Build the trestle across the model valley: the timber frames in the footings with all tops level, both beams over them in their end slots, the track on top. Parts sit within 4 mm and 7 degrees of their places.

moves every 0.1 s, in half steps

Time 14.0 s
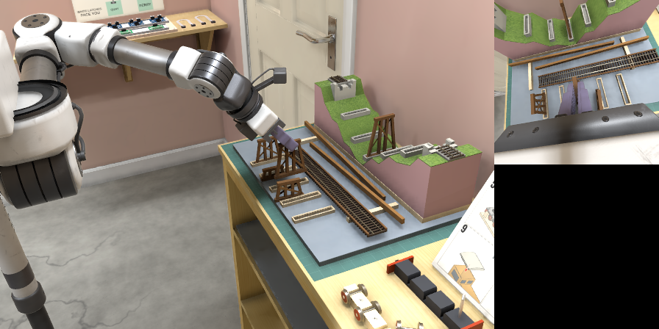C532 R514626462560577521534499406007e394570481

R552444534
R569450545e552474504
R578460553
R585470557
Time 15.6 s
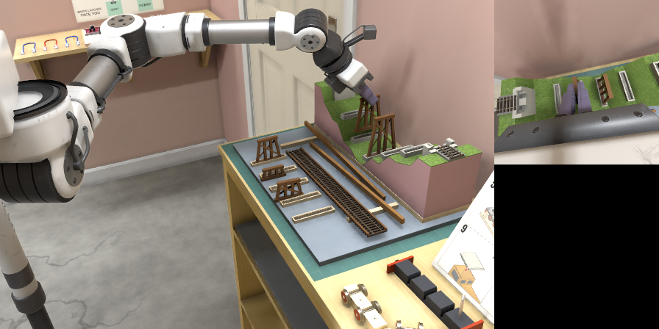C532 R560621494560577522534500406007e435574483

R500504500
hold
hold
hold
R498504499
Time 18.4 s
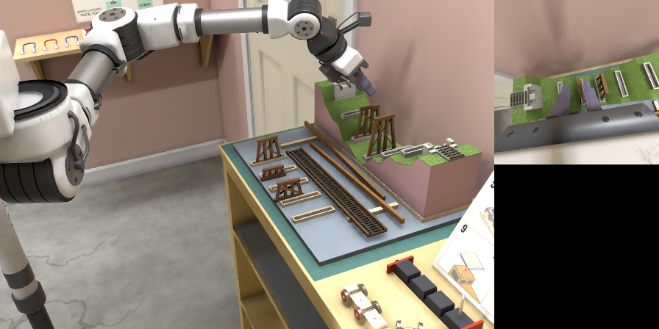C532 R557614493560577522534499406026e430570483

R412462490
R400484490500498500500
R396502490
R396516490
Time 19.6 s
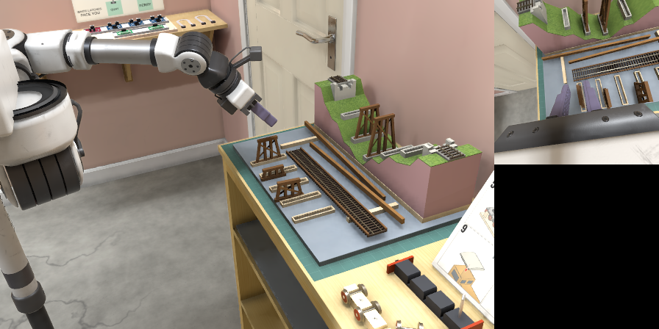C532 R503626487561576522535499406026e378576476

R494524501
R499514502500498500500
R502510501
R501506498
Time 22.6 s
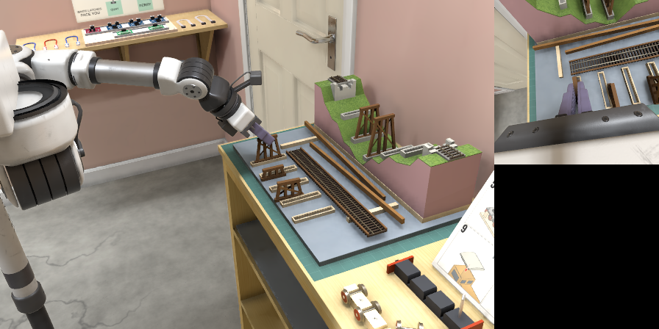C532 R503637488560576523536500407006e377583477

R507462497
R516448493e518460502
R541436487
R564432481
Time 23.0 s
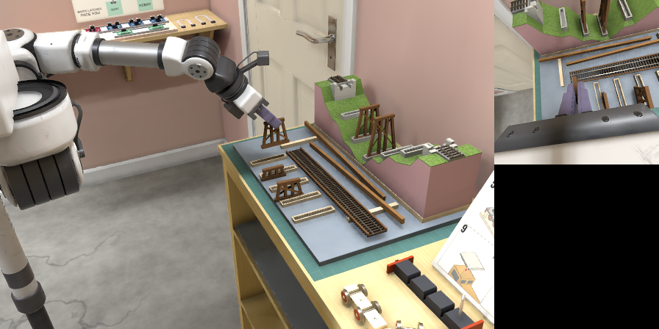C532 R509625486560577523536500407006e382576478

R580434474500502500500
R590440469
R597448468
R600454468
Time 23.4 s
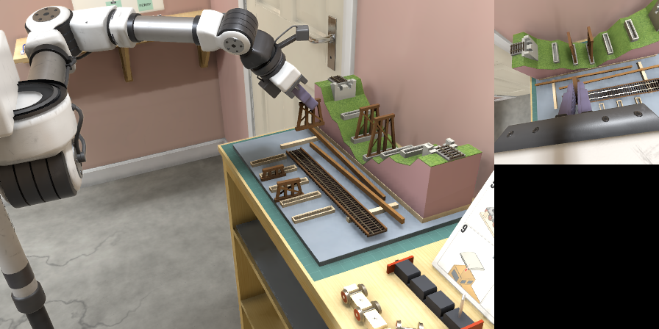C532 R528613480560577522535500406006e401568482

R603462467
R603468467
R605478466
R605490466503502499500
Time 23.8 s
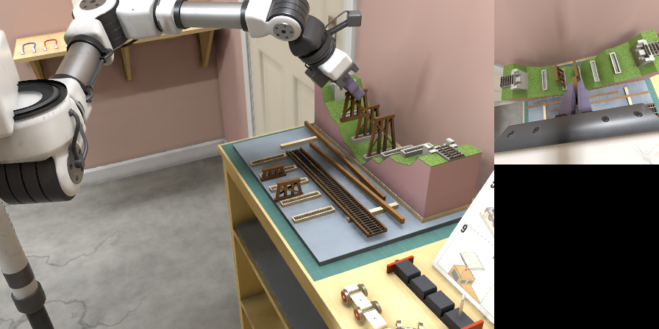C532 R551607473560577523535500406006e425564482

R605508466
R596528470
R569546479
R539554491
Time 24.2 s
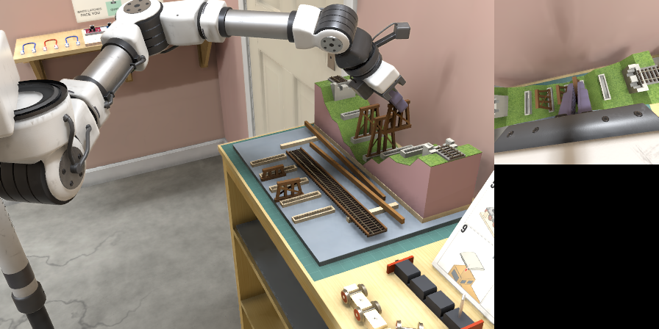C532 R569614467560577523534501406006e446566478

R515546498
R504532500
R500520500
R498514499
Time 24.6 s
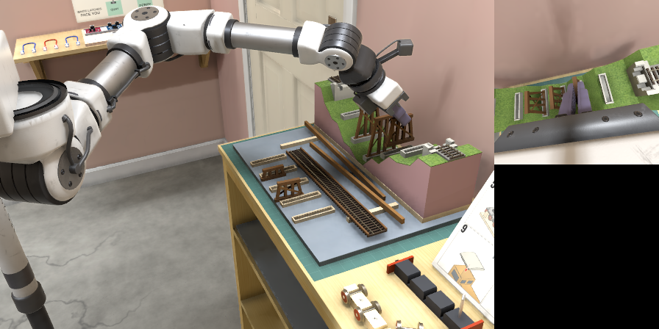C532 R570621467560576523534501406006e448570479

R500508500
R499504502
hold
hold
hold
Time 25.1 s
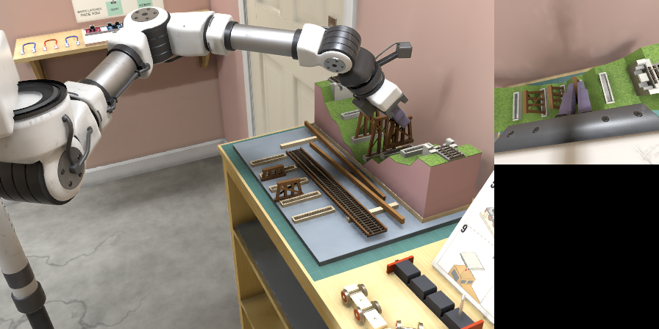C532 R570621467560576523534501406006e448571479

R500504500
R500508500
R500512500
R500514500
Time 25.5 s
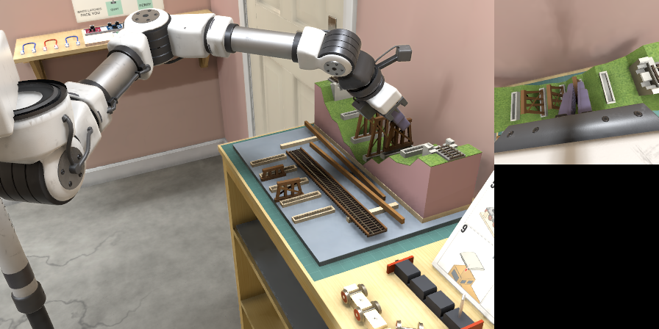C532 R570623467560576523534501406006e448571479

R500514500
R500512500
R500510500
R500508500
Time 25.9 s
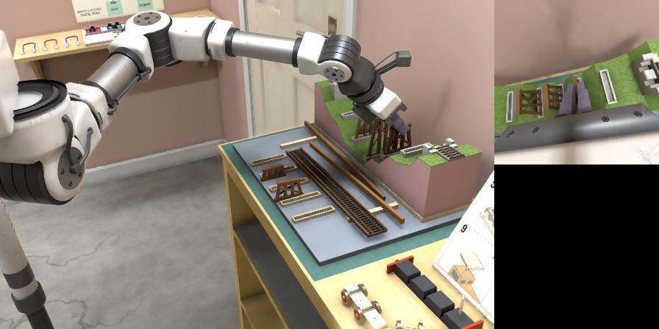C532 R570626467560576523534501406006e448573479

hold
R500502500
hold
hold
R500500500500500500506
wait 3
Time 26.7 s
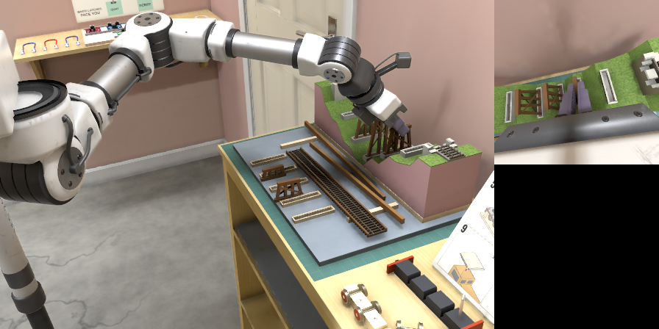C532 R570626467560576523534501406010e448573479

hold
hold
R500498500500500500514
R500490500
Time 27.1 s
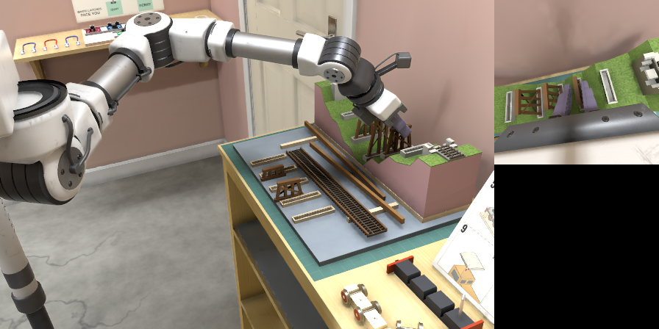C532 R570626467560576523534501406026e448573479

R500480500
R497466501
R494452499
R476440492500502500500
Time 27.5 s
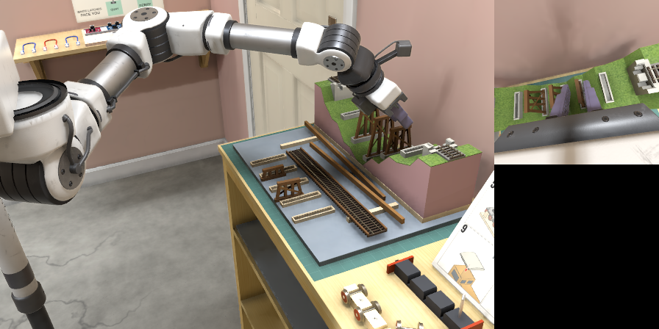C532 R569619467560576523534501406026e447570479

R456434484
R428450479500504500500e435460507
R409472472499506502500
R398494470
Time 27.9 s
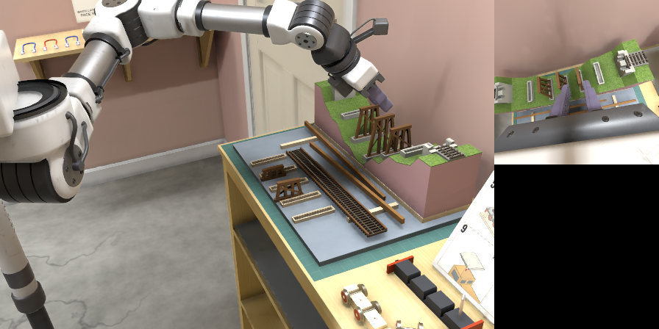C532 R555608462561576521532501405026e434562480

R397510469499504502500
R398524470499506502500
R402534472
R405544472497504501500
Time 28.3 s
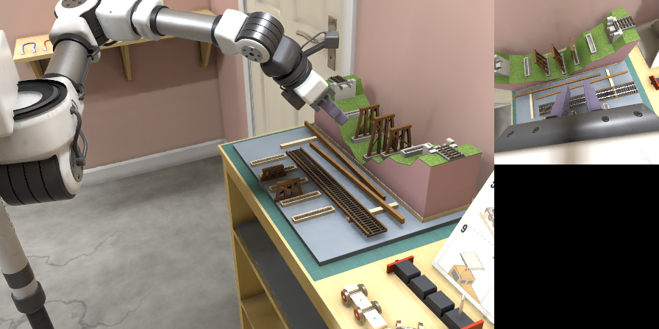C532 R533612456561577519529501404026e415562482

R409552472497506501500
R416562476
R428566479499504502500e437530499
R450562486e462524497
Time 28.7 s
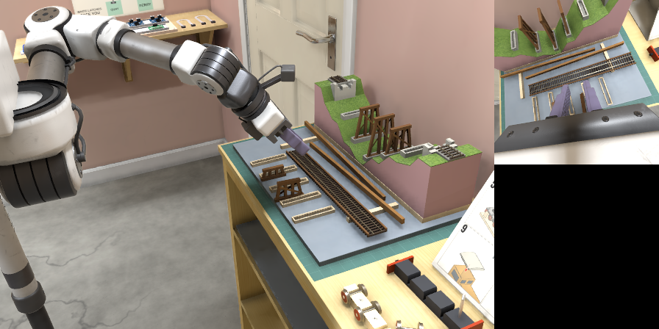C532 R516624450562577516526500403026e399569482

R472554492
R489540495
R497526498
R499516502
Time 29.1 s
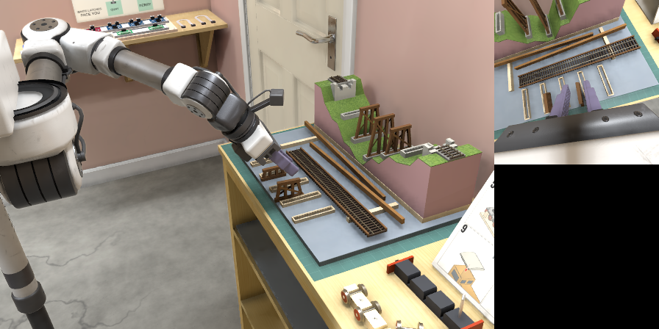C532 R512633449562577515525499403026e397573482

R499510502
R502506501
R500504500
R500502500
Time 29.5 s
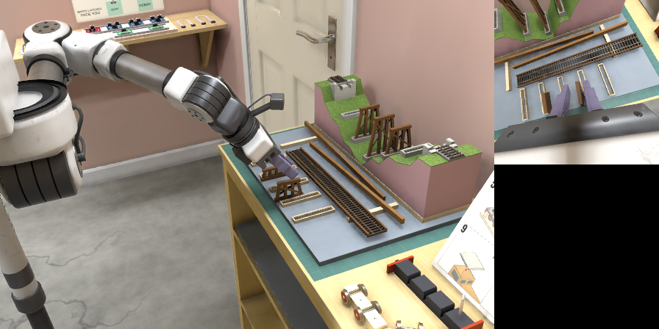C532 R512635449562577516525499403026e397574483

hold
hold
R500506500
R500514500
R500522500
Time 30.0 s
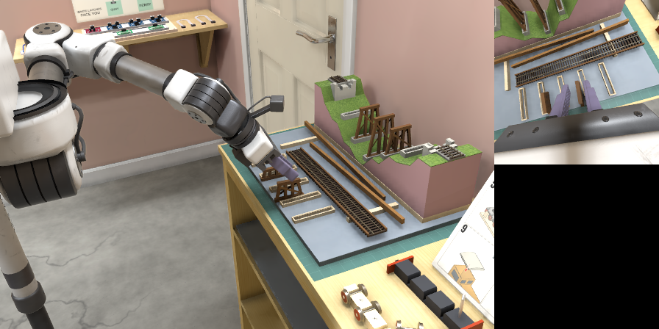C532 R512636449562577515525499403026e397576483

R500526500
R500526500
R500522500
R500514500
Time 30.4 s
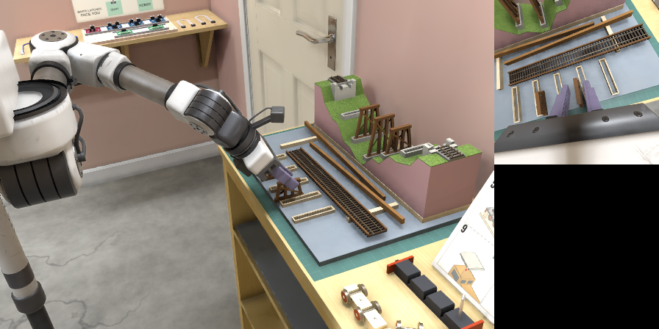C532 R512642449562577515525499403026e398580484

R499508502
R499504502
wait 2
R500500500500500500480
hold
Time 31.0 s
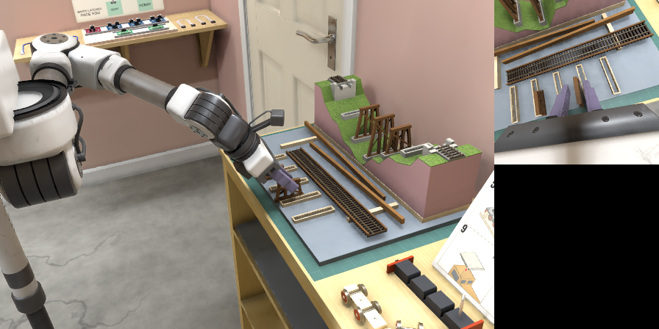C532 R512643449562577515525499403026e398581484

hold
hold
hold
hold
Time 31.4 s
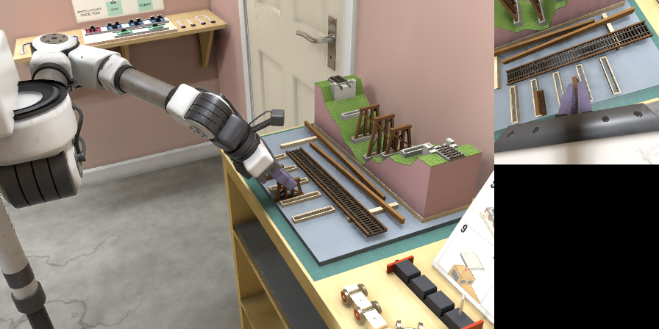C532 R512643449562577515525499403007e398581484

hold
hold
hold
R501490498
R501478498
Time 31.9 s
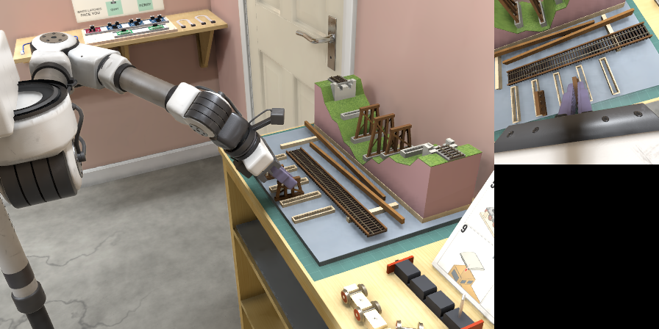C532 R512642449562577515525499403007e398580484

R502460504
R506444509e494454491
R520430524e500444488
R535422543500498500500
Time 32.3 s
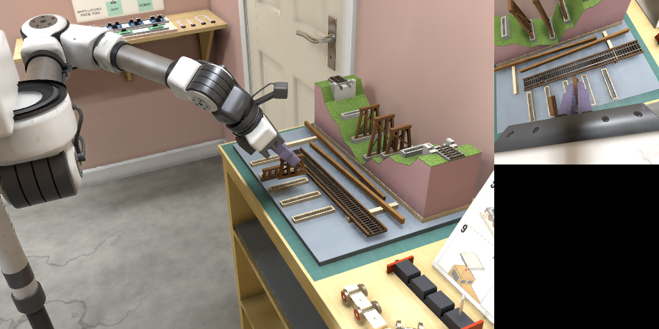C532 R515629453562577516525499403007e397571482

R548426560500496500500
R556436572502496501500
R561446580503496499500
R565456585501496498500
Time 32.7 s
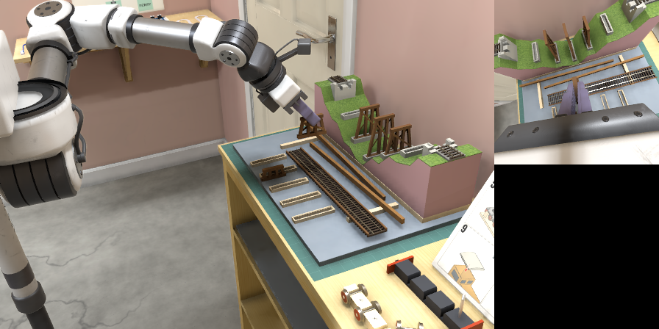C532 R527616469561577518528500404007e403565481

R566466588500496500500
R567474589500496500500
R569482590501496498500
R569490590503496499500
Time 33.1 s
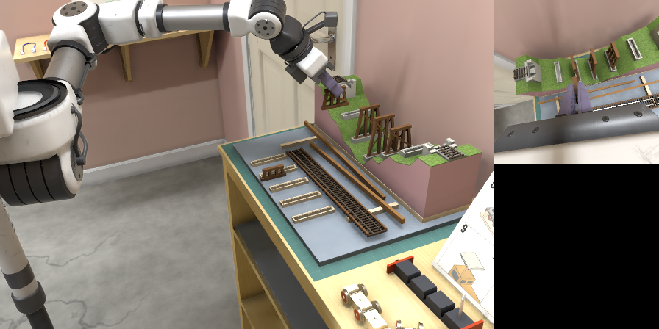C532 R541611488560577520531500405007e414566483

R569504590503494499500
R565516585
R551530569501496498500
R535540550
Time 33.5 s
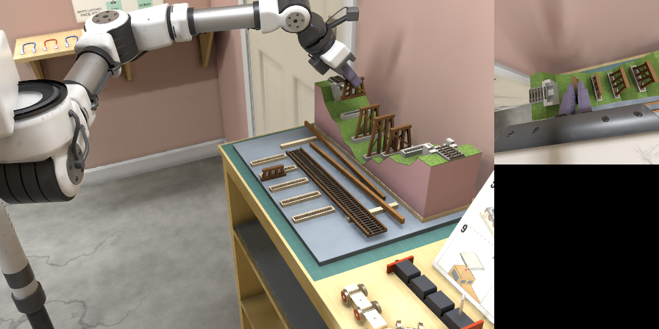C532 R553614503559577522533501406007e428572484

R519538526
R506532509
R500520500
R500512500500498500500
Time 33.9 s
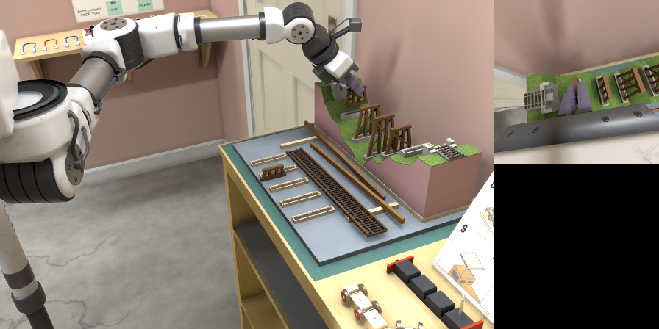C532 R555620507560577522534501406007e430576484

R500508500
R500506500
hold
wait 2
R500504500
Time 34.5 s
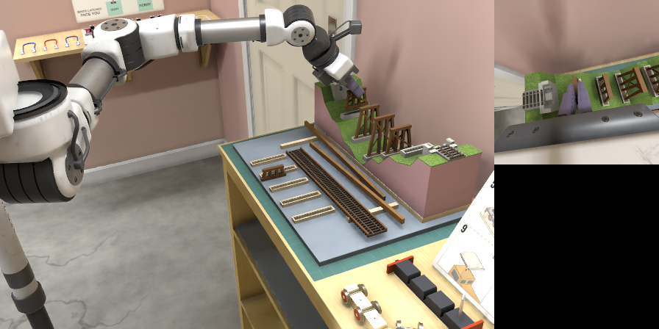C532 R555622507559577523535501406007e431576484

R500508500
R500512500
R500514500
R500514500
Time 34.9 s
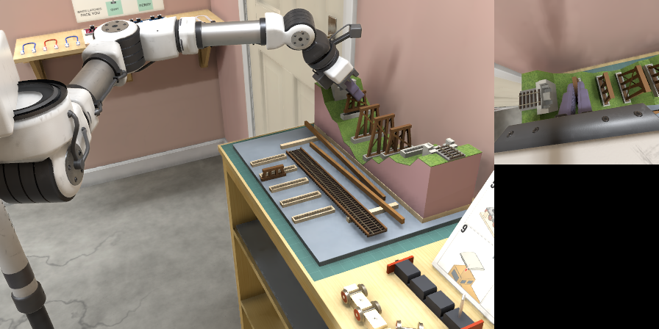C532 R555624507559577523534501406007e431577485

R500512500
R500510500
R500508500
R499506502
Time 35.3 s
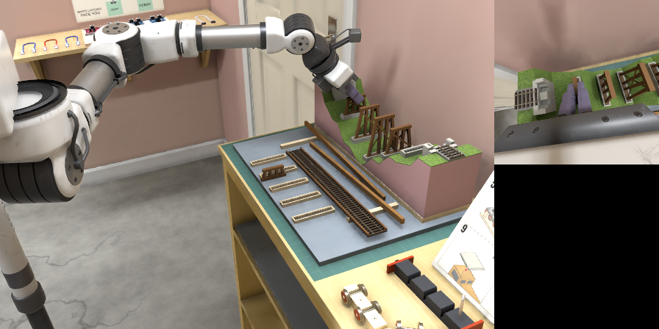C532 R555626507559577523534501406007e430578485

hold
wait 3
R500500500500500500506
hold
hold
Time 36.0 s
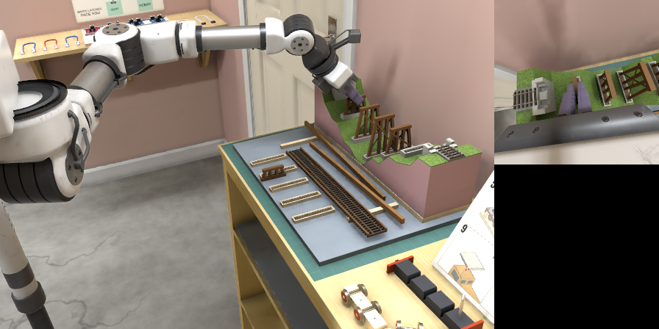C532 R555626507560577522534501406007e430578485

hold
hold
hold
R500498500500500500513
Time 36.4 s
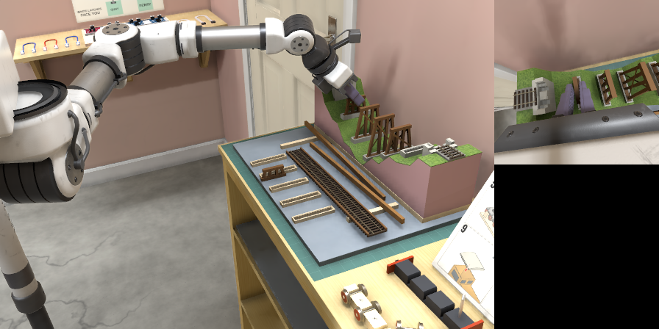C532 R555626507559577522534501406020e430578485

R500490500
R500480500
R498464499
R494450494
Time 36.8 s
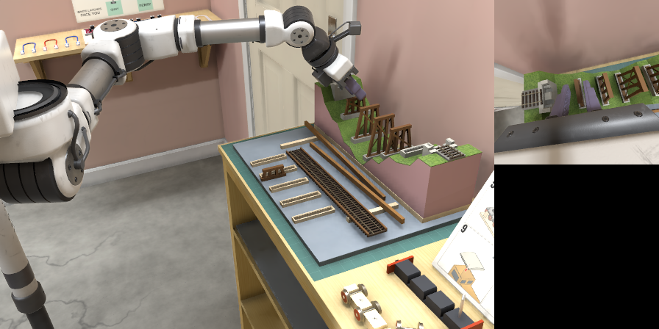C532 R555621507560577522534501406026e430576484

R477440484
R456438468
R433456452500502500500
R419480441
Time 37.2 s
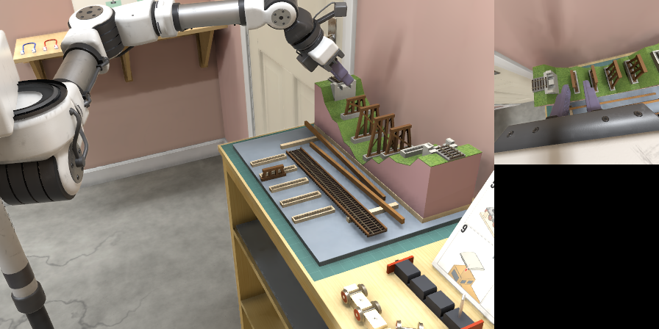C532 R544610499560577522534501406026e421569484

R414504438
R412518436
R414530438499502502500
R416538439
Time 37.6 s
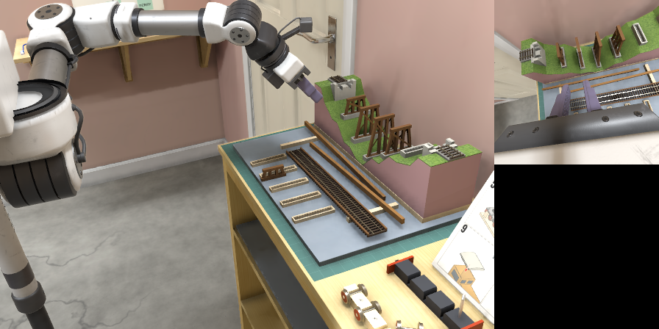C532 R526614485560577522533501406026e403567482

R419548441497502501500e425506484
R423556443
R428564449
R436570456
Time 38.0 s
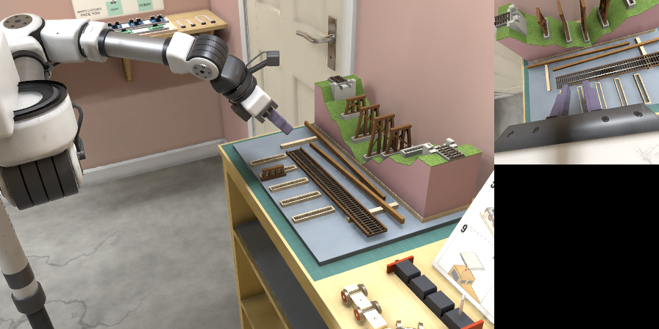C532 R510626473560577521533500405026e387569479

R454566467499502502500
R472556480
R488542493
R497530498
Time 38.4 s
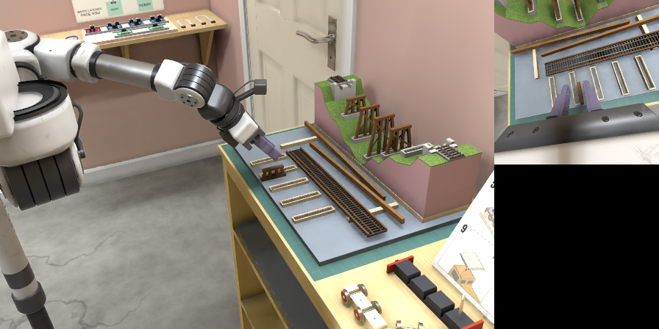C532 R504636470560577520532500405026e382576478

R501518498
R500510500
R500506500
R500504500
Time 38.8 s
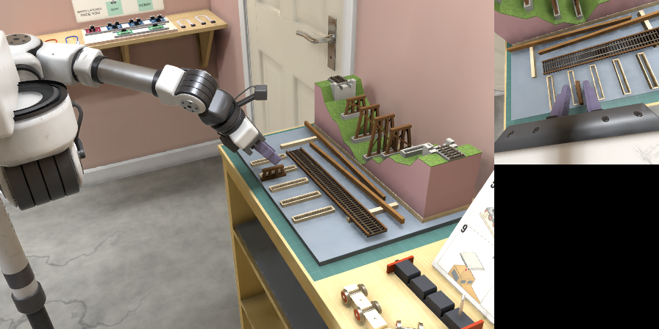C532 R504639469560577520532500405026e382578479

R500502500
hold
hold
R500506500
R500514500
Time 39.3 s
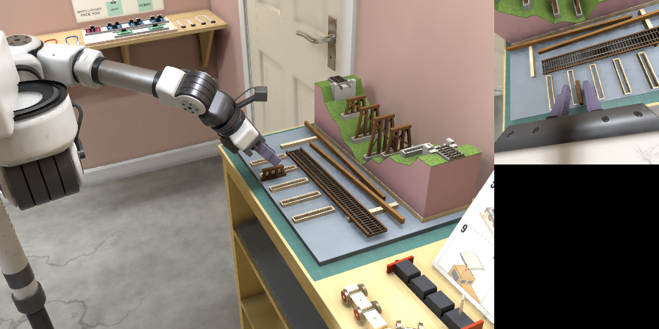C532 R504640469560577520532500405026e382579479

R502522501
R501526503
R499526502
R498522499
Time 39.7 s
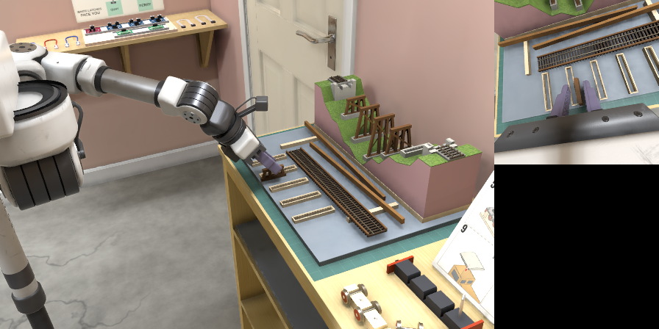C532 R504644470560578520532500405026e383583479

R500516500
R500510500
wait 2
R500500500500500500481
hold
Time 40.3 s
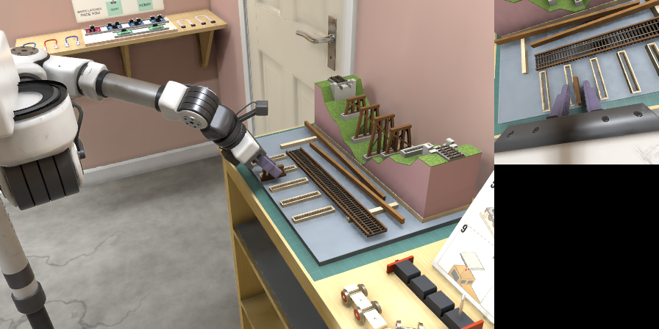C532 R504647470560577520532500405026e383585480

hold
hold
hold
hold
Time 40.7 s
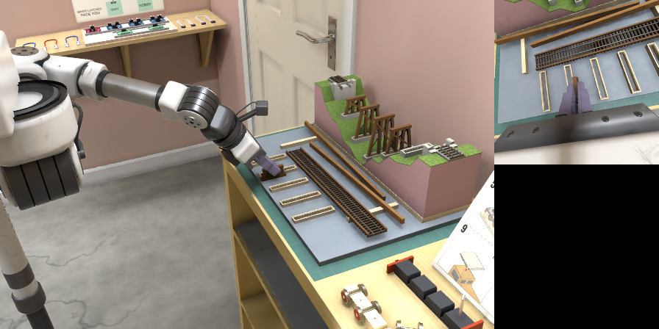C532 R504647470560577520532500405007e383585480

hold
hold
R500490500
R501478498
R507462497e503468499
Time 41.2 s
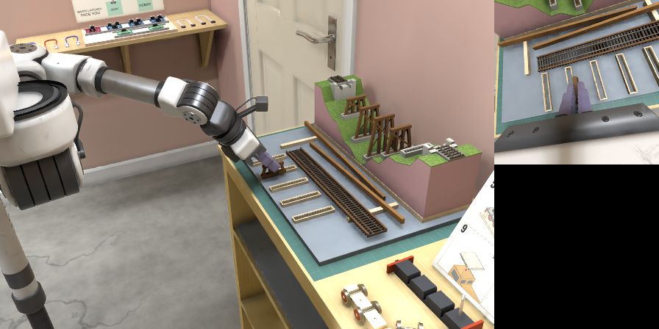C532 R505644469560577520532500405007e383583479

R517450496e518462502
R540438492e541458509
R563432485e566454515
R581436479
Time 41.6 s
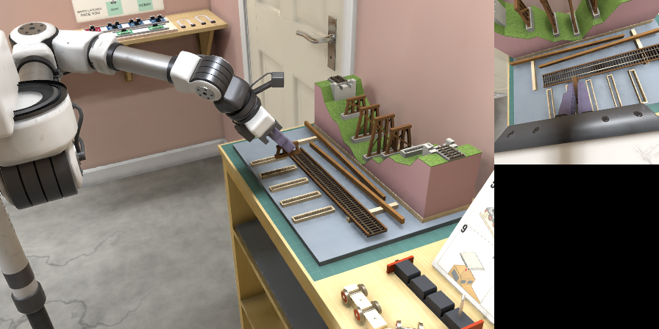C532 R515630467560578520532500405007e391574481

R592442477501498498500
R597446476
R600450475
R600458475502498501500
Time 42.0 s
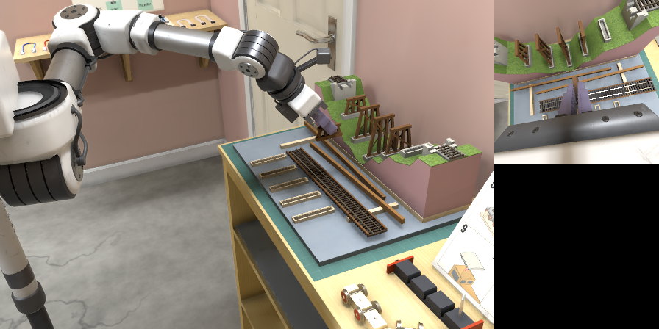C532 R536619462560577521533500406007e414568483

R603464474
R605468475
R605474475
R605484475
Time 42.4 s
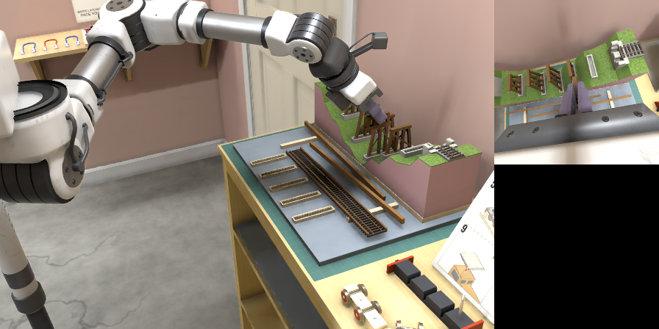C532 R558613457559578522534501406007e438565480

R602498476
R583516480503498499500
R557530488
R528532496
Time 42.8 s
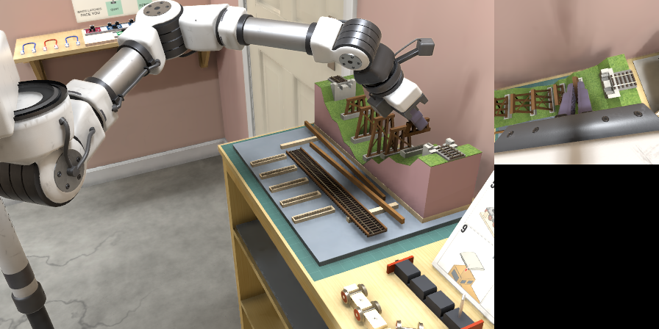C532 R574617453559578523534502406007e455567474

R510528499
R500518500
R498512499
R499508502
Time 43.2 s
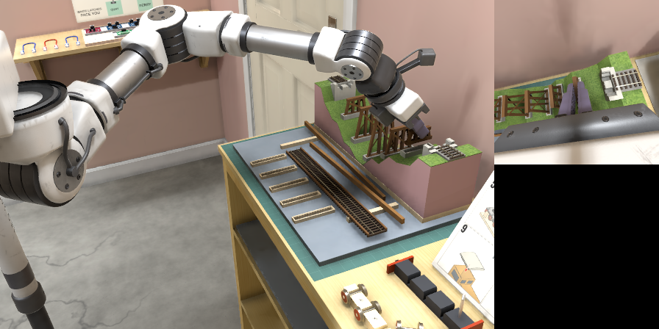C532 R574620453559577524534502406007e457569474

hold
hold
hold
R500506500
R500510500
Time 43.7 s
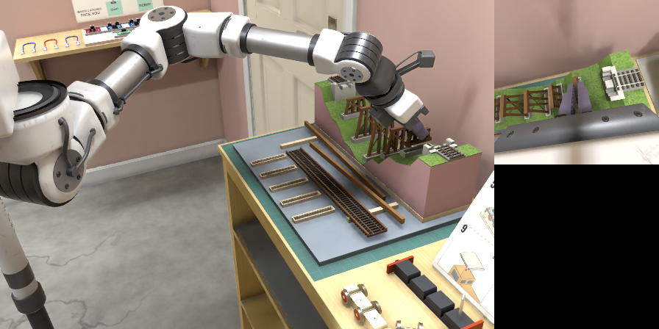C532 R574622454559577524534502406007e457570475

R500512500
R500512500
R500514500
R500512500
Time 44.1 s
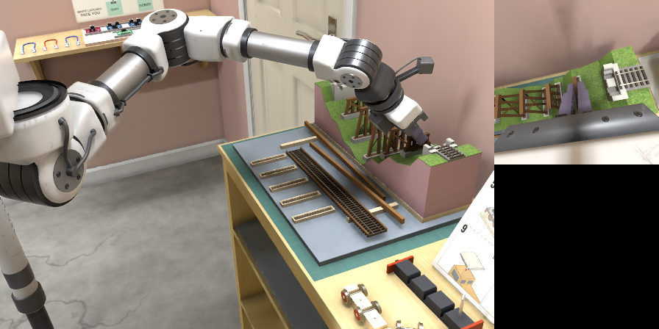C532 R574625454559577523534502406007e457571475

R500510500
R500508500
hold
R500502500
hold
